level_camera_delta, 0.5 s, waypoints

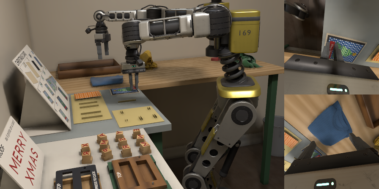R -226 271 1638, 1 100 0, 19 0 98, 110. L -58 396 1411, 0 100 0, -98 0 -20, 14. Base. Camera 419, -1 30 95, 100 5 0

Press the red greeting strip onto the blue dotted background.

R500500500 L499504500499500500510 B500500500
